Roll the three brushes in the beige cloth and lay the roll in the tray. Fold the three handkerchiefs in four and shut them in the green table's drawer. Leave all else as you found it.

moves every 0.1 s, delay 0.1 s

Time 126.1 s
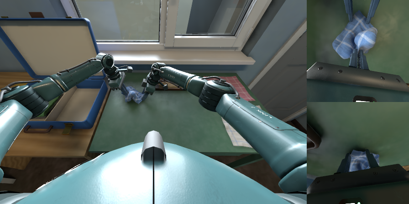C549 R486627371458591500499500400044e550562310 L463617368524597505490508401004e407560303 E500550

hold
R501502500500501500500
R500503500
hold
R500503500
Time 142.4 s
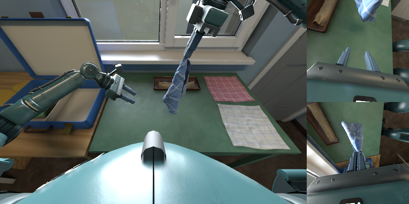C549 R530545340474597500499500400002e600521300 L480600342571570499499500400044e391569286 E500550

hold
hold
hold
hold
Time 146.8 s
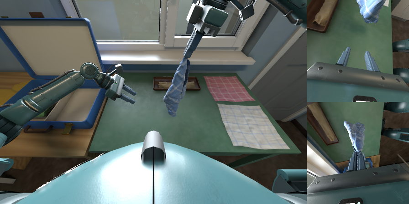C549 R530545340474597500499500400002e600521300 L480600342571570499499500400044e391569286 E500550

hold
hold
hold
hold
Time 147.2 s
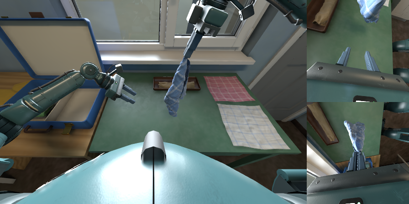C549 R530545340474597500499500400002e600521300 L480600342571570499499500400044e391569286 E500550

hold
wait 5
R500500500500502500500
R500500501499506500500
R500500501497511500500
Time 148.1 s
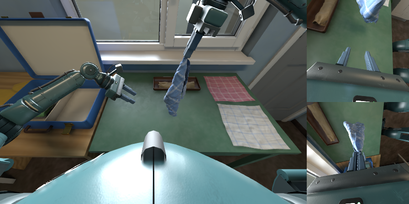C549 R530545340474597500495499400002e600521300 L480600342571570499499500400044e391569286 E500550

R500500500496515500500
R500500499496517500500
R500500500495518500500
R500500500495518500500
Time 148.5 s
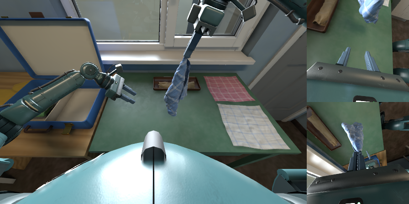C549 R530545340474597500472493404002e600520300 L480600342571570499499500400044e391569286 E500550

R500500500495518500500
R500500500495518500500
R500500500495519500500e501494498
R500500500495519499500
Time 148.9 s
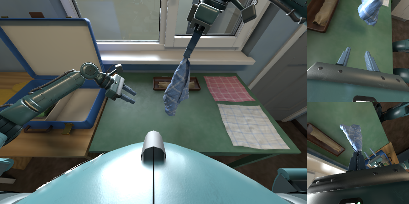C549 R530545340474597500448486416002e600519299 L480600342571570499499500400044e391569286 E500550

R500500500495518500500
R500500500495518500500 L500500500
R500499500495519500500
R500499500495519500500
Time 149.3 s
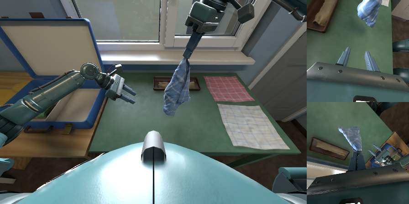C549 R530545340474597500427481434002e600518298 L480601342571570499499500400044e391569286 E500550

R500500500495518500500
R500501500495518500500
R500500500495518500500
R500500500495518500500
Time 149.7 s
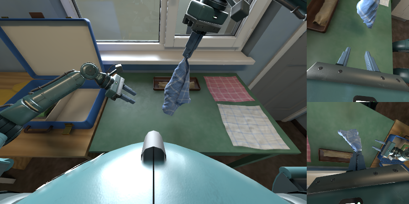C549 R530545340474597500413476457002e601517298 L480600342571570499499500400044e391569286 E500550

R500500500495519499500
R500500500495519499500
R500500500495518500500
R500500500495518500500
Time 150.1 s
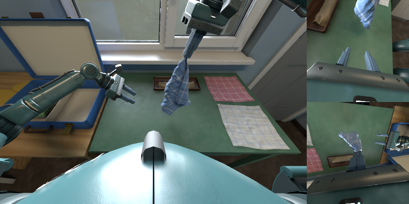C549 R530545340474597500405475484002e601516298 L480600342571570499499500400044e391569286 E500550

R501500500495518500500
R500500500496518500500
R500500500496517500500
R500500500497512500500
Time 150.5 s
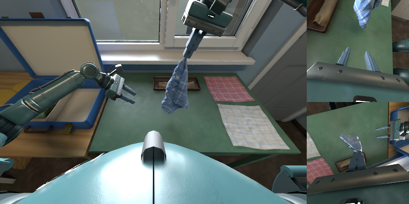C549 R530545340474597500404474511002e601515297 L480600342571570499499500400044e391569286 E500550

R500499500498508500500
hold
R500500500
hold
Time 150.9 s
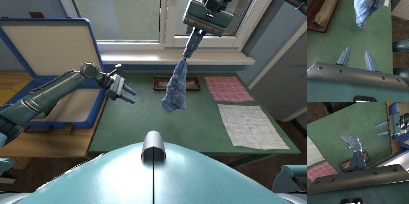C549 R530545340474597501405474518002e601515297 L480600342571570499499500400044e391569286 E500550

hold
hold
hold
hold
hold
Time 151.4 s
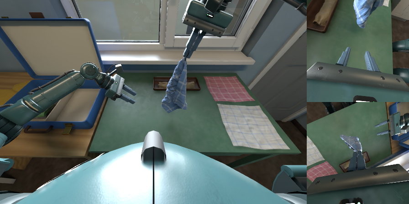C549 R530545340474597501405474518002e601515297 L480600342571570499499500400044e391569286 E500550

hold
hold
hold
hold
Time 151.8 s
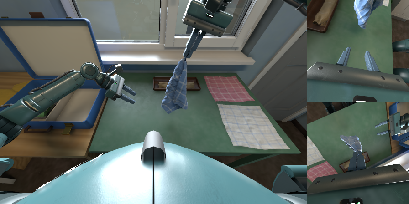C549 R530545340474597501405474518002e601515297 L480600342571570499499500400044e391569286 E500550

hold
hold
hold
hold
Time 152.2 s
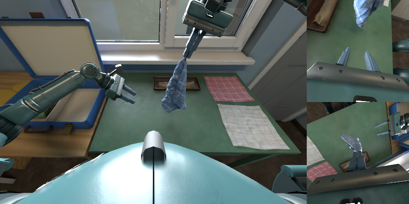C549 R530545340474597501405474518002e601515297 L480600342571570499499500400044e391569286 E500550

hold
hold
hold
hold
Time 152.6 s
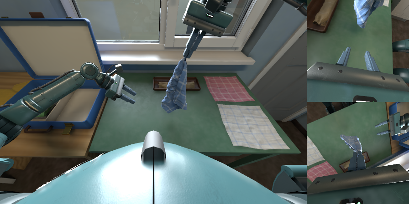C549 R530545340474597501405474518002e601515297 L480600342571570499499500400044e391569286 E500550

hold
L503499498500500498497
L507498495500500495496
L515496491500500490500
L521495489500500486500
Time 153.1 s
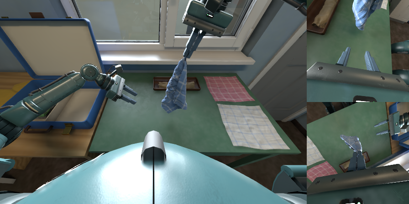C549 R530545340474597501405474518002e601515297 L483599340576565499499500400044e391571284 E500550

L526495487500500484500
L529494487501500483497
L531495487500500482500e508519492
L532496488500500482497
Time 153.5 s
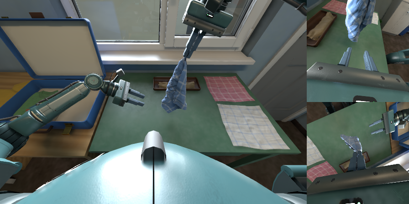C549 R530545340474597501405474518002e601515297 L495597334590544499499500400038e393579280 E500550

L533497489500500483500
L533497490500500485497
L525497493500500488500
L516498496500500492500
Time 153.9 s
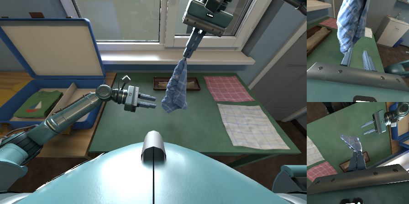C549 R530545340474597501405474518002e601515297 L508595330597524498499500400032e400588278 E500550

L508500498
hold
L500500500
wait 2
L501500500500499500500
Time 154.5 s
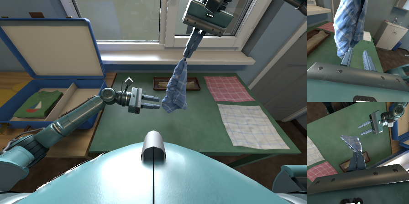C549 R530545340474597501405474518002e601515297 L510595329598521499499500400032e402590277 E500550

L503500501
L505499501500498501500
L507498501500497502500
L508498500500497502500
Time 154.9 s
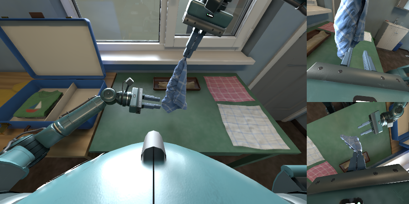C549 R530545340474597501405474518002e601515297 L511595330598522501501500400032e402589278 E500550

L509499501500496502500
L509499501500496502500
L509499501500496502500
L508498501500496501500
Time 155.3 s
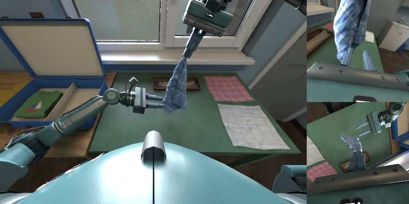C549 R530545340474597501405474518002e601515297 L515594330597524506506500400032e403588280 E500550

L509498501500495501500
L509498501500495501500
L509499501500495500500e501496505
L509499501500495500500
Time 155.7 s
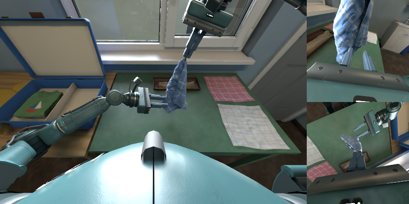C549 R530545340474597501405474518002e601515297 L519593330596526513513500401032e403587282 E500550

L508499501500495500500
L508498500500495500500
L508498500501496499500
L506499501501497499500
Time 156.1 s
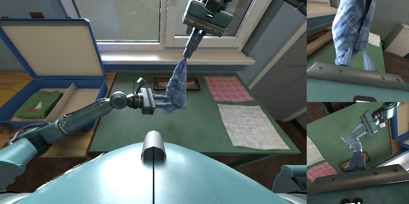C549 R530545340474597501405474518002e601515297 L522592330595525520520500402032e405587283 E500550

L504500501500498499500
hold
hold
hold
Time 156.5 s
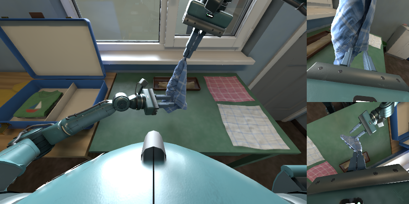C549 R530545340474597501405474518002e601515297 L524592331595524522523500403032e406588283 E500550

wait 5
L501500500
L503499501500501500500
L506499502500502500500
L507498502500503500500
L507499501500504500500
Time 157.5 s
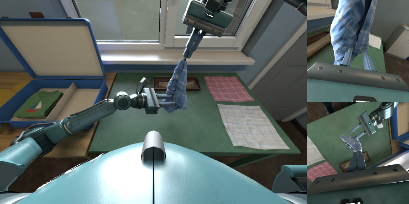C549 R530545340474597501405474518002e601515297 L526592331595524520520500402032e407588284 E500550

L506499500500505500500
L505500500500504499500
L504499500500504499500
L504500499500504499500
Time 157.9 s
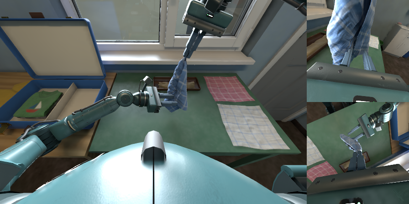C549 R530545340474597501405474518002e601515297 L528592331596523513514500401032e410588286 E500550

L503499499500504499500
L503501499500503499500
L503500499500503499500
L503500499500503500500
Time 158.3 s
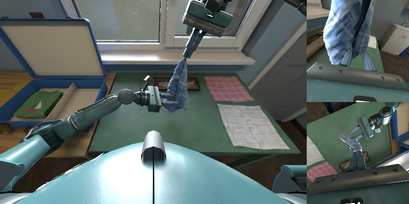C549 R530545340474597501405474518002e601515297 L529592331597522509509500400032e412589286 E500550

L502500499500503500500
L502500499500503499500
L502500498
L502500498500502500500
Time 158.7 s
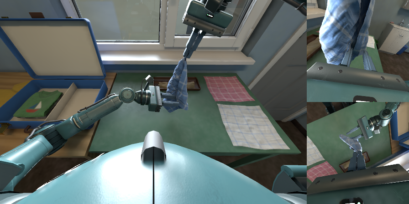C549 R530545340474597501405474518002e601515297 L530592330598521505505500400032e413590287 E500550

L501500498500502500500
hold
L500500500500501500500
hold
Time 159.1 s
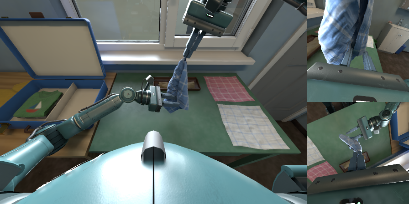C549 R530545340474597501405474518002e601515297 L530592330598521503503500400032e414590287 E500550

hold
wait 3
L500500501
L500500502e499498502
L499500504e500498503
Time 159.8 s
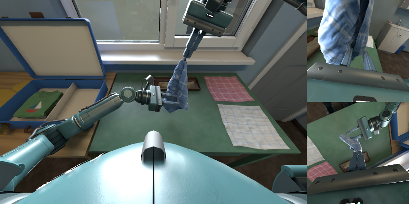C549 R530545340474597501405474518002e601515297 L530591330598521502502500400032e414589287 E500550

L499500505500501500500e502499502
L501500504e504500502
L503500502500502499500e504500503
Re500497499 L503500501500502500500e504500503
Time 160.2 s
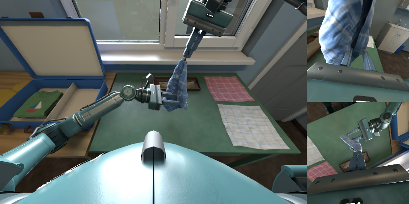C549 R530545340474597501405474518002e601515297 L531591332598520501501500400032e415589288 E500550

L503500501500502500500e505500502
L504499500500502500500
L504500500500502500500
L505501499500502500500
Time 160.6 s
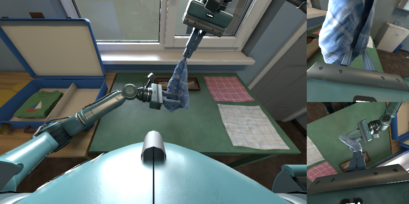C549 R530545340474597501405474518002e601514297 L532592332598521498498500400032e417589289 E500550

L505500499500502500500
L504500499
L502500500500501500500
hold
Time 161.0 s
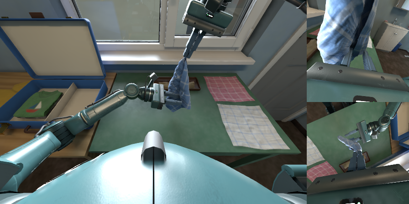C549 R530545340474597501405474518002e601514297 L534592331598521496496500400032e419589290 E500550

hold
hold
hold
L500497500
L500493500
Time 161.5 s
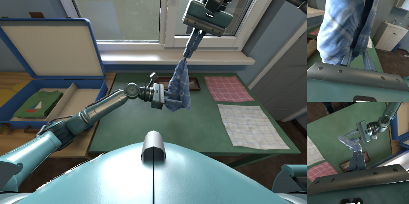C549 R530545340474597501405474518002e601514297 L534591331598521495495500400032e419589290 E500550

L500488500
L500485500
L501488500
L502495501
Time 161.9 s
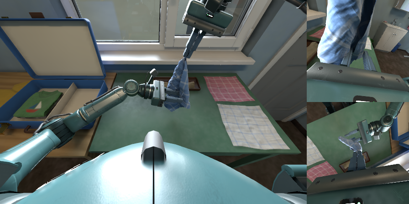C549 R530545340474597501405474518002e601514297 L534586331598521495495500400032e419587292 E500550

L503506500
L503514499
L502514499
L501509500
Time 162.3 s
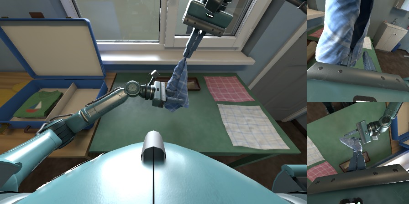C549 R530545340474597501405474518002e601514297 L535590331598521495495500400032e420589291 E500550

L500505500
hold
hold
hold
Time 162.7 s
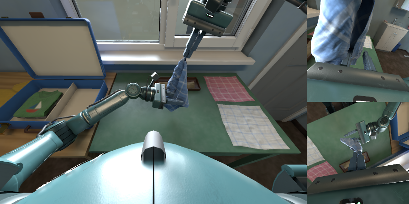C549 R530545340474597501405474518002e601514297 L535591331598521495495500400032e420590290 E500550

hold
hold
L498502500
L495505499
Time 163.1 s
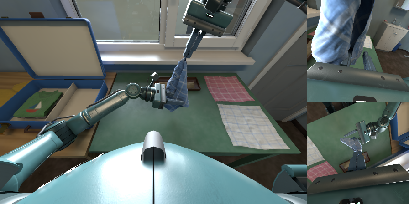C549 R530545340474597501405474518002e601514297 L535591331598521495495500400032e420590290 E500550

L494507499
L494506499
hold
L499501499
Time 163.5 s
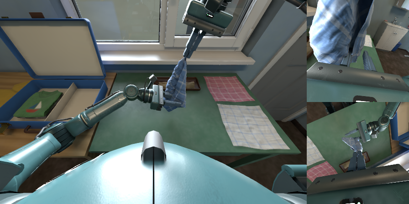C549 R530545340474597501405474518002e601514297 L533594331598521495495500400032e419591288 E500550

hold
hold
hold
L500500500500500500492
hold
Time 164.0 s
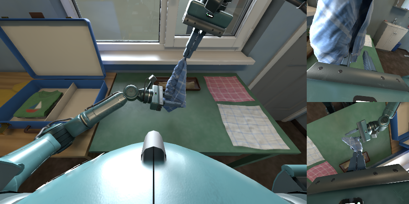C549 R530545340474597501405474518002e601514297 L533594331598521495495500400032e419591288 E500550

hold
hold
hold
hold
L500500500500500500492
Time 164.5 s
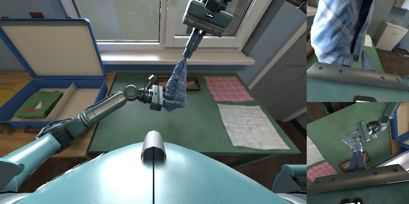C549 R530545340474597501405474518002e601514297 L533594331598521495495500400024e419591288 E500550

hold
L500500500500500500493
hold
L500500500500500500496
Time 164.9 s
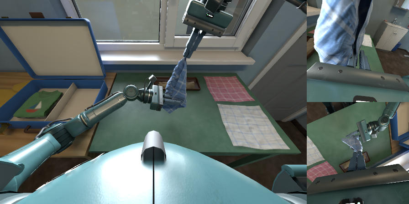C549 R530545340474597501405474518002e601514297 L533594331598521495495500400011e419591288 E500550

hold
hold
hold
L500500500500500500497
L500500500500500500497
